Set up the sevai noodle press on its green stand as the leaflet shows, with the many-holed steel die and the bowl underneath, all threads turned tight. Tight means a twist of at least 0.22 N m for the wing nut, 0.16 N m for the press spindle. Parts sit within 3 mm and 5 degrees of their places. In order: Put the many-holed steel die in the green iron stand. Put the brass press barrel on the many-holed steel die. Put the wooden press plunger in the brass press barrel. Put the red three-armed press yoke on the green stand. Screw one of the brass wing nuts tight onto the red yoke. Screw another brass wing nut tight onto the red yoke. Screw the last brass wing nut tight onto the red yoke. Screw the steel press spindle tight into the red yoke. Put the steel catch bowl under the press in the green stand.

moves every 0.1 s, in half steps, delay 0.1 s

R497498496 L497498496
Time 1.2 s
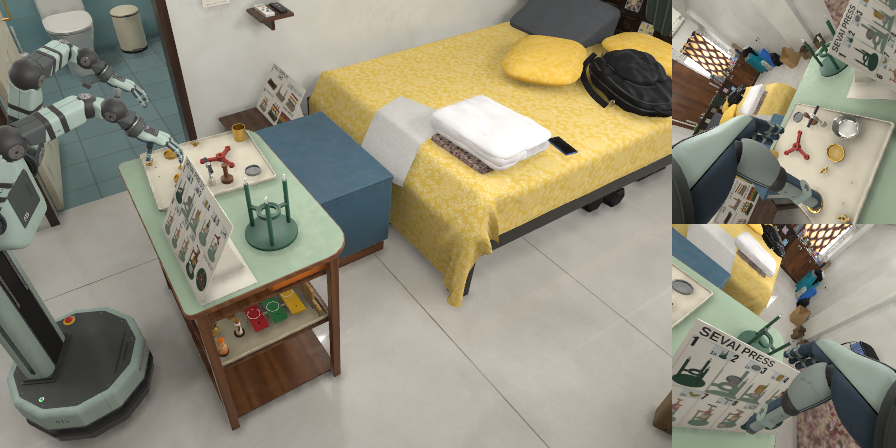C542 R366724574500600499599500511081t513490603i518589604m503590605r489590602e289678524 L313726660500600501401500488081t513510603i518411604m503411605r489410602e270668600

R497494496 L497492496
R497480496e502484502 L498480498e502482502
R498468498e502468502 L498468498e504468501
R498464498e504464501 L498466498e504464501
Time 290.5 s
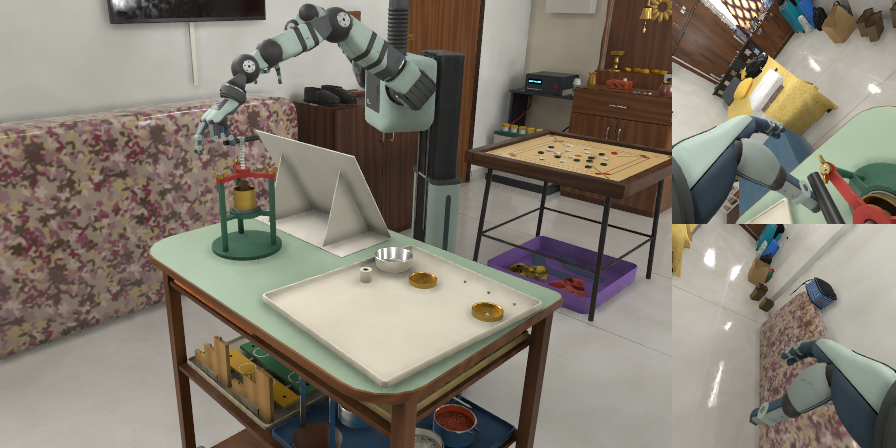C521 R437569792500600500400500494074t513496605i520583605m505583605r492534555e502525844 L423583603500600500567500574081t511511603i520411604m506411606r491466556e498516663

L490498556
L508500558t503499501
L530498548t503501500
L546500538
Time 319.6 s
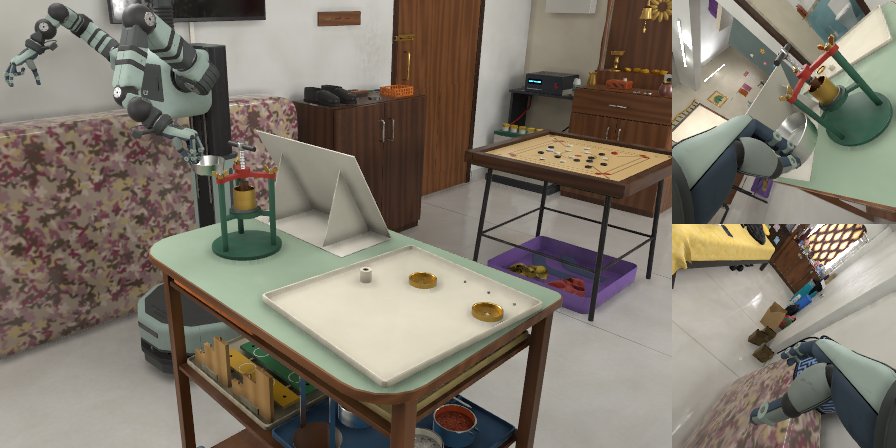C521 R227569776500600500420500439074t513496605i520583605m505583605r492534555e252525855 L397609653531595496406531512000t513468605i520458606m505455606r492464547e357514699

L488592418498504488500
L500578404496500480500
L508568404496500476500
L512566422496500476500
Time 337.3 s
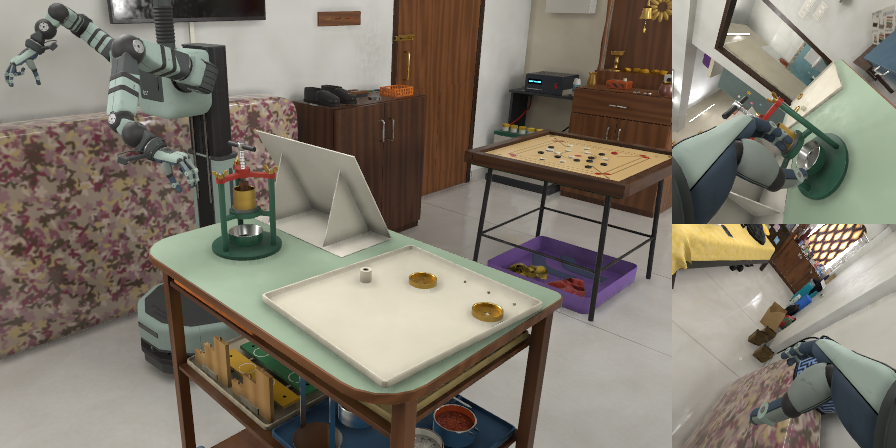C521 R227569776500600500420500439074t513496605i520583605m505583605r492534555e252525855 L398615624539591483417542536036t512485605i520437606m505436606r492466555e349534690

hold
hold
hold
hold
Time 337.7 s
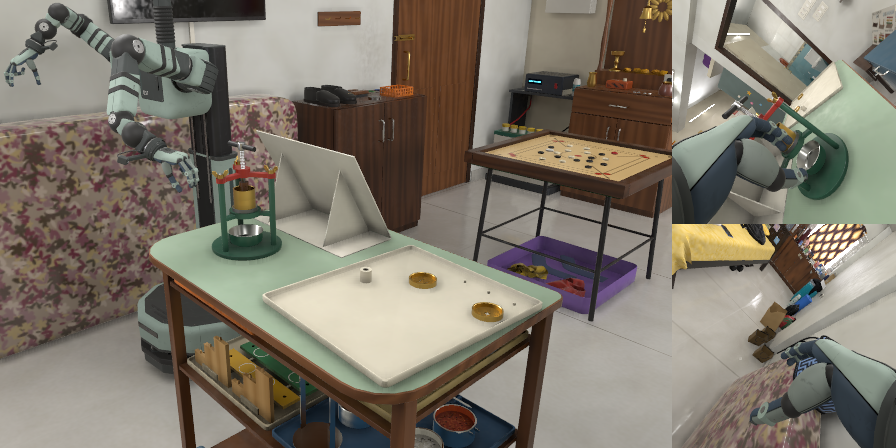C521 R227569776500600500420500439074t513496605i520583605m505583605r492534555e252525855 L398615624539591483417542536036t512485605i520437606m505436606r492466555e349535690

hold
hold
hold
hold
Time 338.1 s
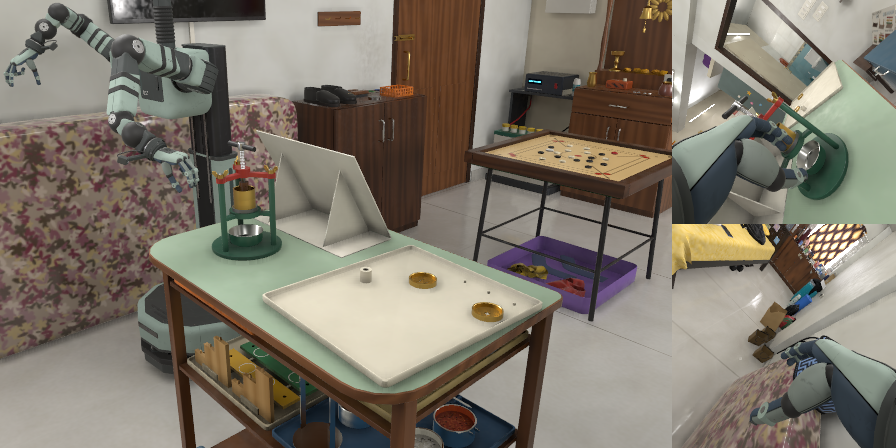C521 R227569776500600500420500439074t513496605i520583605m505583605r492534555e252525855 L398615624539591483417542536036t512485605i520437606m505436606r492466555e349535690

done
